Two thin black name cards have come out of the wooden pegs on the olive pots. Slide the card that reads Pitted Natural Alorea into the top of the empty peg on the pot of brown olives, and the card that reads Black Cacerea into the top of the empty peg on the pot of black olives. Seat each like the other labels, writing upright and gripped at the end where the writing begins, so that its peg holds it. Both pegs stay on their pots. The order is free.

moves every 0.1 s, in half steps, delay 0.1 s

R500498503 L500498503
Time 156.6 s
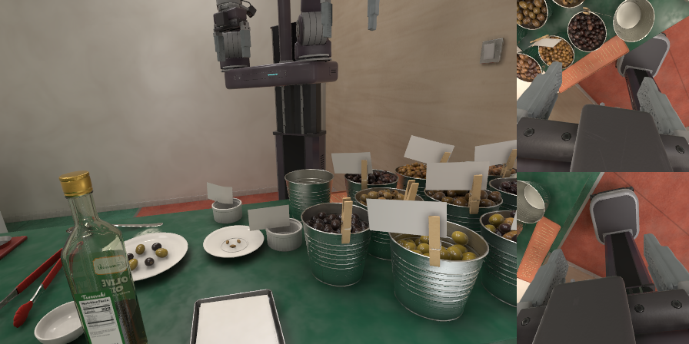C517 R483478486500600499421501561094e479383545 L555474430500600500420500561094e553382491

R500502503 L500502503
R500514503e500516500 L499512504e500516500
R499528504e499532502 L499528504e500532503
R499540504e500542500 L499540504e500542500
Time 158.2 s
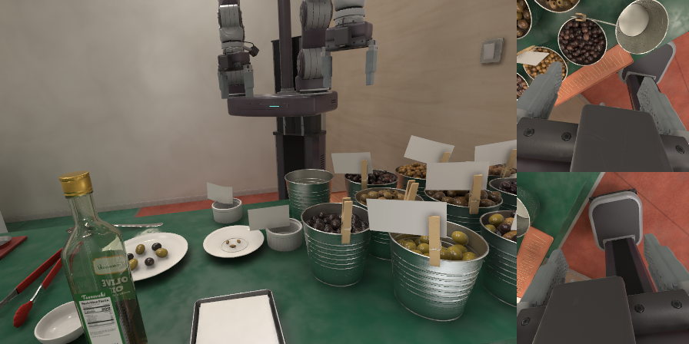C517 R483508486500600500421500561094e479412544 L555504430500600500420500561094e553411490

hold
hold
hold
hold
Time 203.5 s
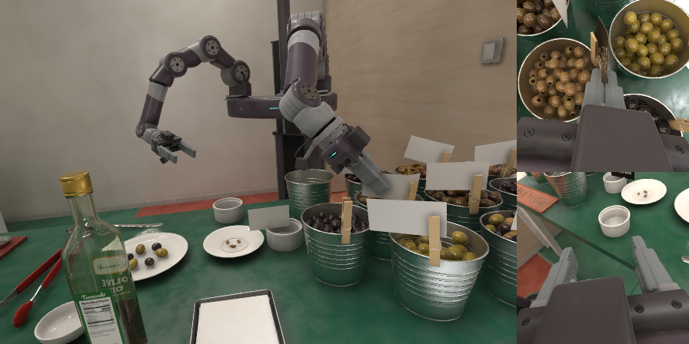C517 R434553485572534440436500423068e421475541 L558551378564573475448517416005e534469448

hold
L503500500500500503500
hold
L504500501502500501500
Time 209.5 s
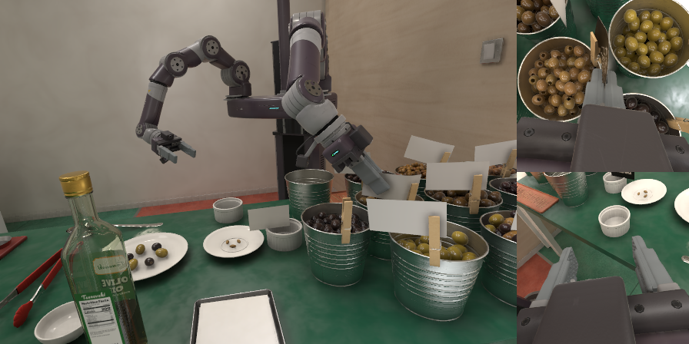C517 R434553485572534440436500423068e421475541 L558551377561575477448516416004e534469447

L500498503500500500509
hold
hold
L500498503500500500509
hold
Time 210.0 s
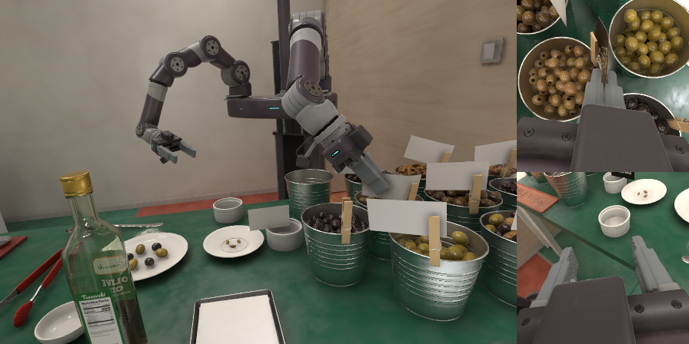C517 R434553485572534440436500423068e421475541 L558551377562575477448517416005e534469447

hold
L500498503500500500509
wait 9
L502498501
L502496501
hold
hold
hold
hold
hold
L500498503
hold
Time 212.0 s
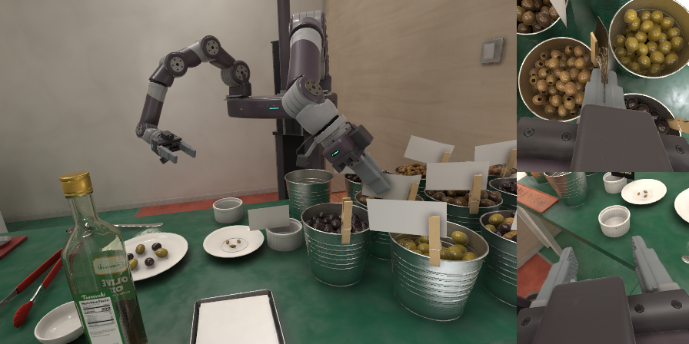C517 R434553485572534440436500423068e421475541 L558551377562575477448517416005e534469447

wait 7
L500498503500500500513
hold
hold
hold
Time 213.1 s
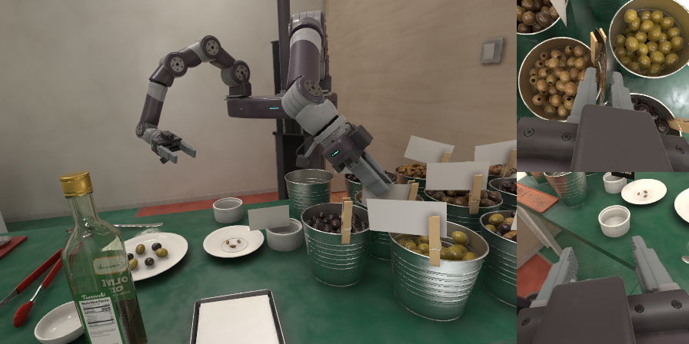C517 R434553485572534440436500423068e421475541 L558551377562575477448517416018e534469447

hold
hold
L502504501499496502500
L502510501497492500500
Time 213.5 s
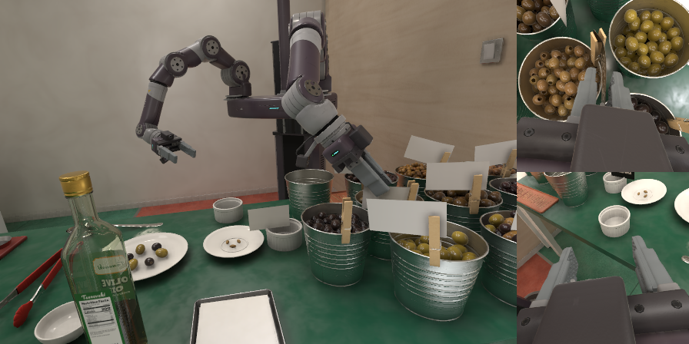C517 R434553485572534440436500423068e421475541 L558551377562575477449516416018e534469447

L503514503497490500500
L502514501497490500500
L502512501496492499500
L500510503496494499500
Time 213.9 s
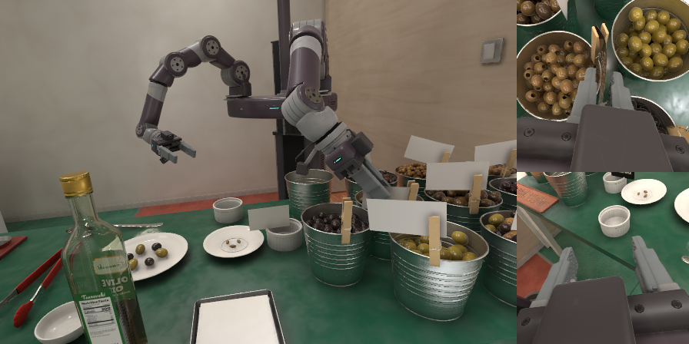C517 R434553485572534440436500423068e421475541 L559555377563575480455515412018e534474446

L500504503497496500500
L500500503
hold
L500498503500500500497
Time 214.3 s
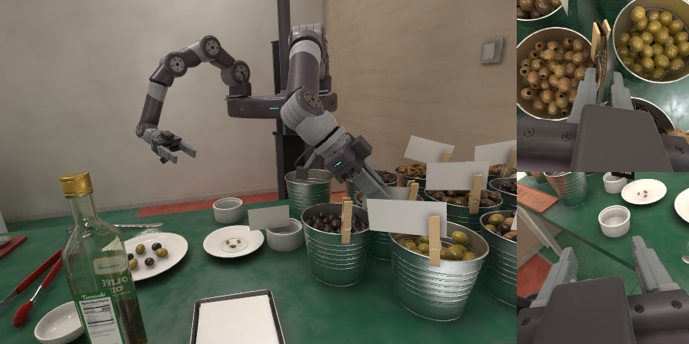C517 R434553485572534440436500423068e421475541 L559556377564575481457513411018e534476446

hold
L500498503500500500497
hold
L500498503500500500497
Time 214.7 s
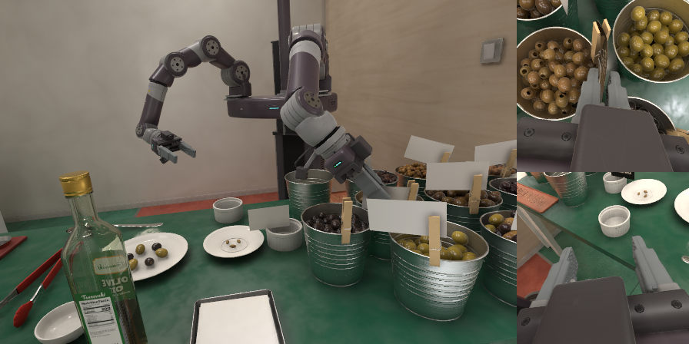C517 R434553485572534440436500423068e421475541 L558556377564575481457513411012e534477446

hold
L500496503500500500497
hold
hold
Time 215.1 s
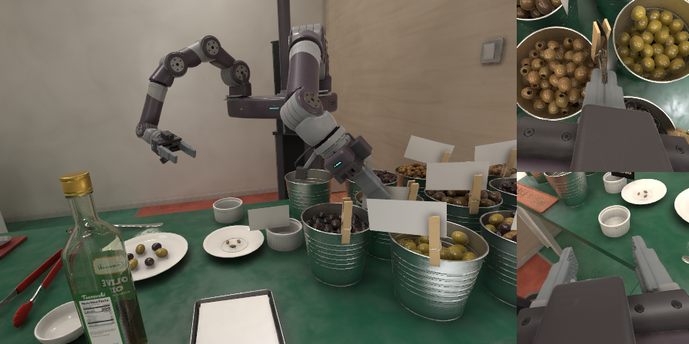C517 R434553485572534440436500423068e421475541 L558556377564575481457514411005e534477446

L494494500
L486490498
L480490496500500500508
L476492494
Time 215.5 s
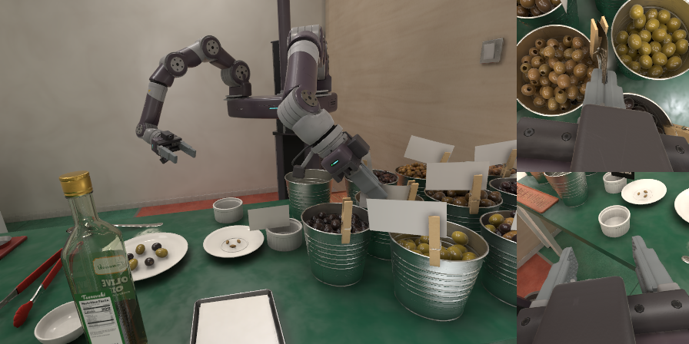C517 R434553485572534440436500423068e421475541 L556555377564575481457514411005e533477446

L477488496
L483478495502502501500
L491462495505504504500
L498450496506504505500
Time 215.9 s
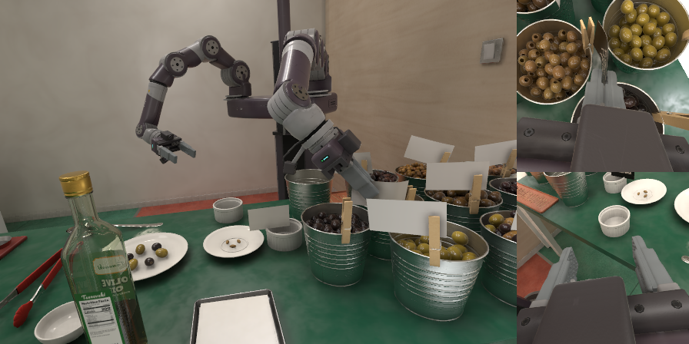C517 R434553485572534440436500423068e421475541 L552552375563575481456515411005e531479447

L503444497507502504500
L505444497507502504500
L510452498506502502500
L517462502503502503500
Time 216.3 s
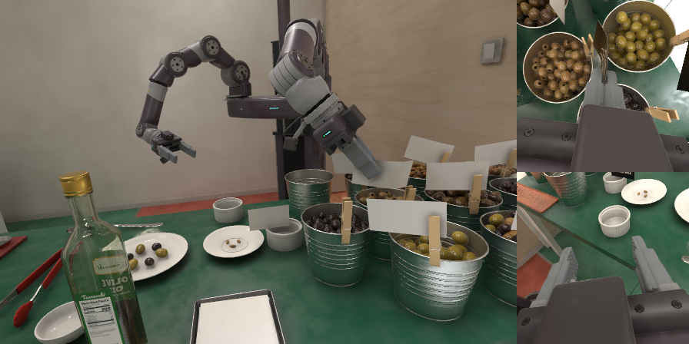C517 R434553485572534440436500423068e421475541 L552540373560578484454517413005e532473447

L524478506502500501500
L529490509
L526502510
L519506509
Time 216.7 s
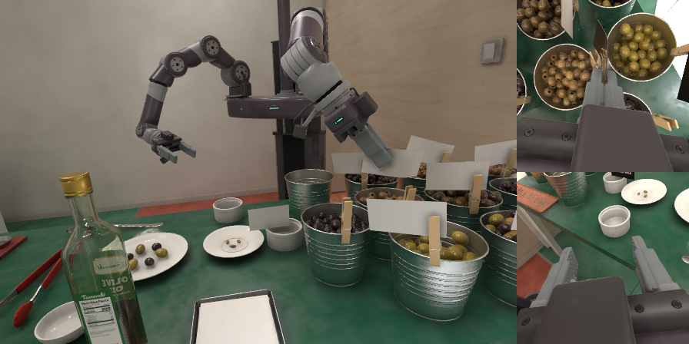C517 R434553485572534440436500423068e421475541 L558537374559579484453518413005e535468447

hold
L503498503
hold
hold
hold
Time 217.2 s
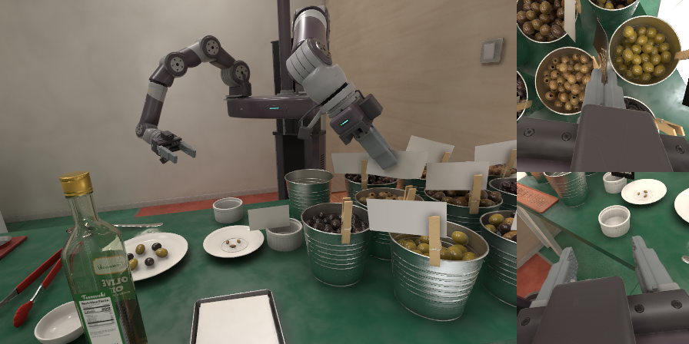C517 R434553485572534440436500423068e421475541 L559538375559579485453518413005e536467447

hold
hold
hold
L498506506498500499490
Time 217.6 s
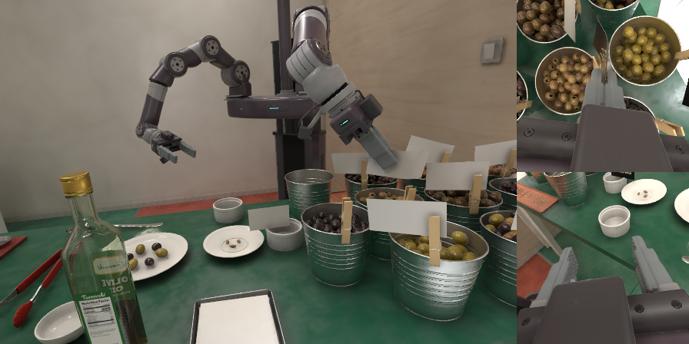C517 R434553485572534440436500423068e421475541 L559538375559579485453518413005e536467447

L495516509498500496500
L495522509498500496500
L498522506
L500520506498500499500
